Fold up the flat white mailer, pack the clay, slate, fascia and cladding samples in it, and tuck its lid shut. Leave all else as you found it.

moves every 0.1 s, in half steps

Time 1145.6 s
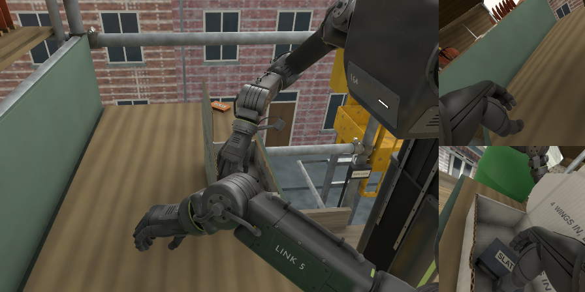C533 R516624400502600494446496416065t513496604i518574605m503574606r489573602l477573592e557586491 L478613341480598506594521472026t513480604i518441605m503441605r490441602l477439591e570585289

R501480502t500505500
R501448502t500505500
R502414506
R503394516500496500500
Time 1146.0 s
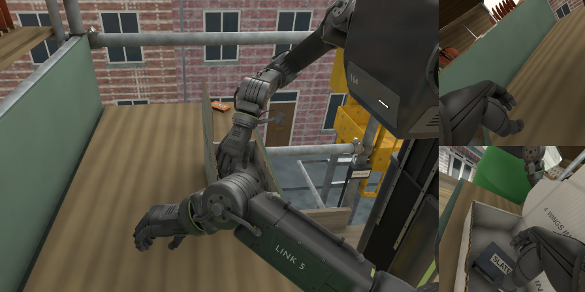C533 R516619400502600494446496416061t513502604i518576605m503576606r489576602l477577591e555584491 L478613341480598506594521472026t513480604i518441605m503441605r490441602l477439591e570585289

R503404547500490500500
R506436591500478500500
R510468633502470499500
R511488656502464499500
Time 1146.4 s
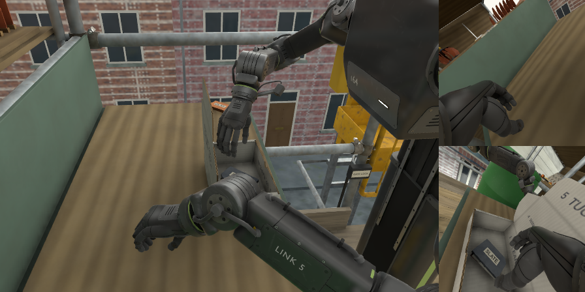C533 R517605412503600495454496411060t513503604i518576605m503576606r489576602l477577591e556571503 L478613341480598506594521472026t513480604i518441605m503441605r490441602l477439591e570585289

R511496666499462498500
R510498667499462498500
R507498667500462500500
R505496668500464500500
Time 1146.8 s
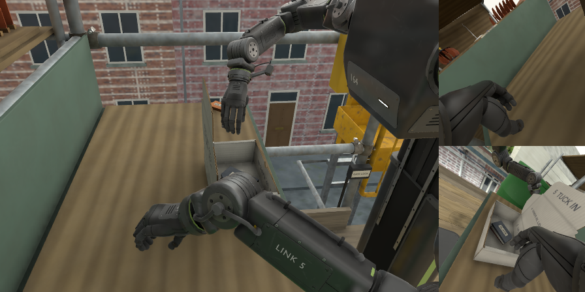C533 R518605439505600495475497403060t513503604i518576605m503576606r489576602l477577591e568545517 L478613341480598506594521472026t513480604i518441605m503441605r490441602l477439591e570585289

R492500653500478503500
R472504625497500505500
R451510585496528508500
R435514547496550508500
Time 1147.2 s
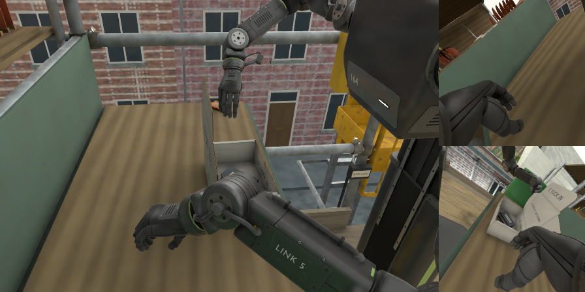C533 R514605461503600493479494402060t513503604i518576605m503576606r489576602l477577591e573530519 L478613341480598506594521472026t513480604i518441605m503441605r490441602l477439591e570585289

R425516519495566509500
R420518504495572509500
R421520499496574511500
R419518497495576512500
